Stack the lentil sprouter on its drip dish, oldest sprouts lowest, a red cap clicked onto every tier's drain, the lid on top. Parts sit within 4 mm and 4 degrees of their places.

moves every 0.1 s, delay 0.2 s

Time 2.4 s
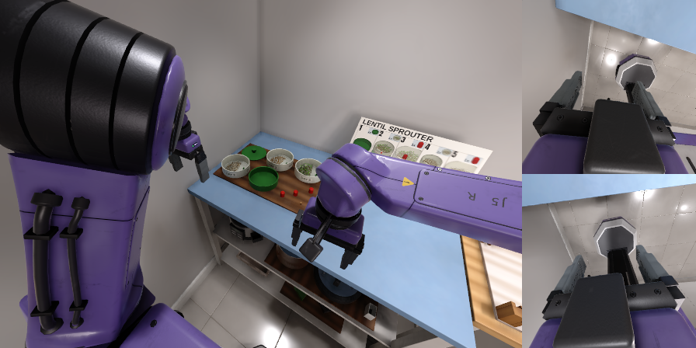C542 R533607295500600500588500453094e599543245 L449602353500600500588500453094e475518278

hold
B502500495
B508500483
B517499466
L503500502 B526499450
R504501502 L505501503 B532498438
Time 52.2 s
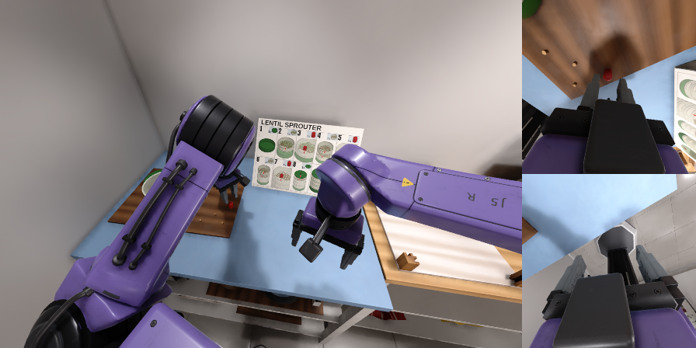C542 R533607295500600500588500453094e599543244 L471651370500600500573500568034e486543307

hold
L500508499
L500515498
L500520497
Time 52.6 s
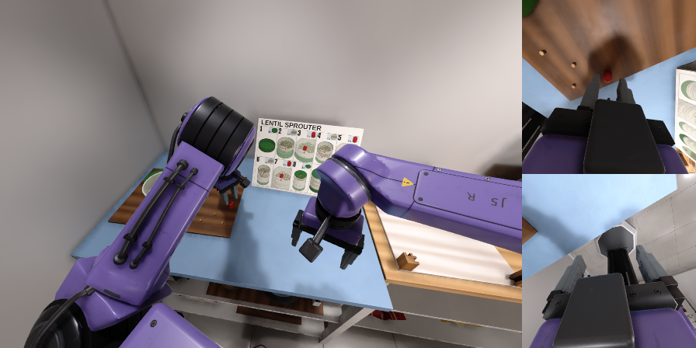C542 R533607295500600500588500453094e599543245 L471652370500600500573500568034e486543307

L500518499
L500511500
hold
hold
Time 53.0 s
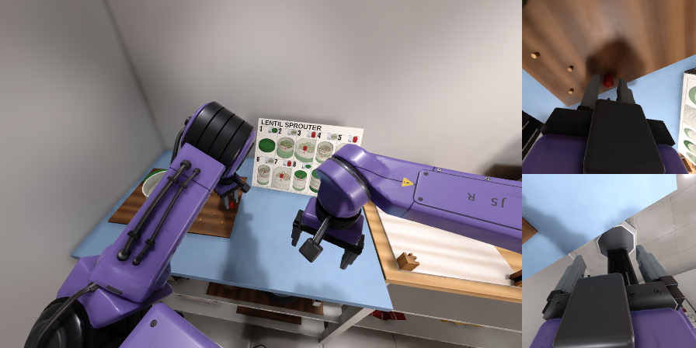C542 R533607295500600500588500453094e599543244 L471658369500600500573500569034e486546309

hold
L500500499500500500466
hold
hold
hold
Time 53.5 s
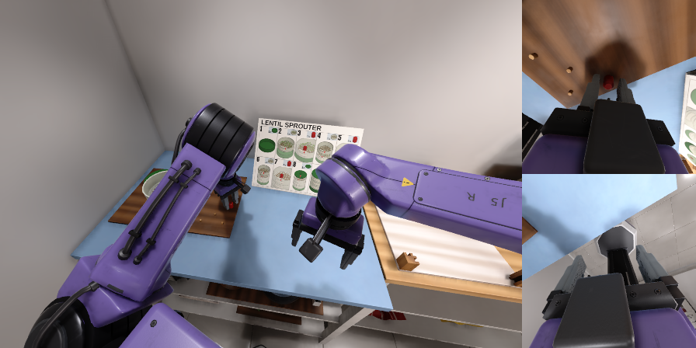C542 R533607295500600500588500453094e599543245 L471658369500600500573500568018e486546309

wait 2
L500487500
L498474501500501500500e501487489
L492457501500504500500e497478484
L484448501500507500500e492474483
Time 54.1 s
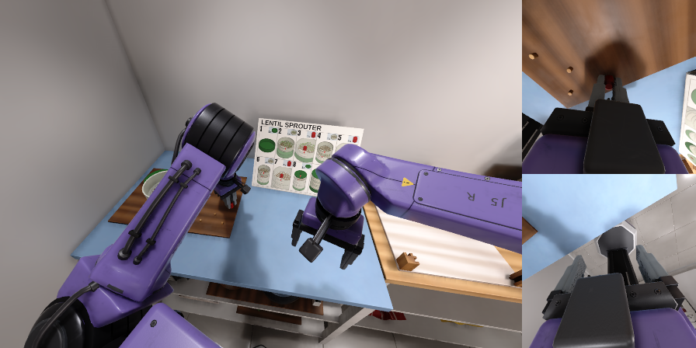C542 R533607295500600500588500453094e599543244 L471656369500600500573500568018e486544308

L474444501500512500500e484471484
L465446503500516500500e478472487
L458451503499519500500e473476492
L453456504499521500500
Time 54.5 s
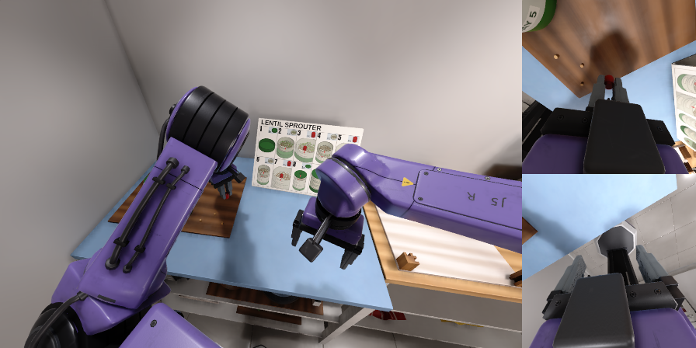C542 R533607295500600500588500453094e599543245 L467642370500600501578500563018e483537304

L451461504499522500500
L450465504500522501500
L450468504500522501500
L451471504500522501500
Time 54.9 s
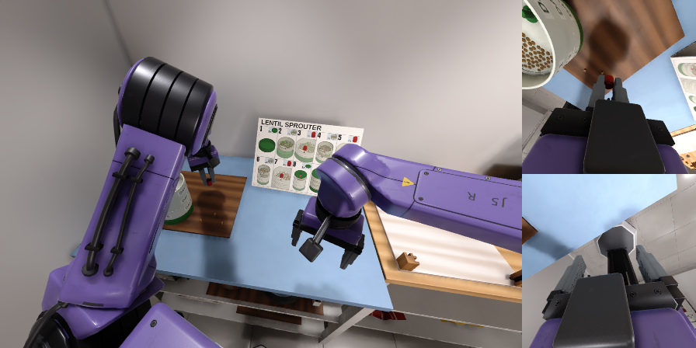C542 R533607295500600500588500453094e599543245 L450624371501600500592499540018e470528301

L451475504500523501500
L451480504500523500500e468496503
L452492504500522500500
L455505504500520500500
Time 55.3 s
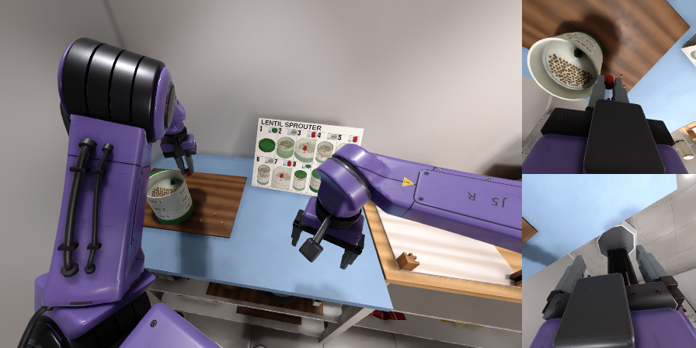C542 R533607295500600500588500453094e599543245 L433615373500600500599500515018e459525301

L467517503500514501500
L481522502500509501500
L493517501
L499509500
